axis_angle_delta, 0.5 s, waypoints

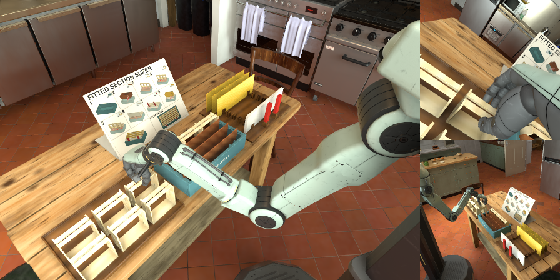R 454 468 125, 2 1 -100, 86 52 3, 28, tips 19 32 149, 31 79 150, 8 80 150, -13 49 71. Base. Camera -170 447 871, 68 -25 -69, -32 -95 2

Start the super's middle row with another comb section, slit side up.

position: 0.3 -0.7 8.1; rotation: 0.43 -0.90 -0.04 0.7; gripper: 1.3; thumb: 0.0 0.6 -0.1; index: -0.1 -0.3 0.0; middle: 0.0 -0.2 -0.1; ring: 0.0 0.1 -0.2
base: 0.0 0.0 0.0
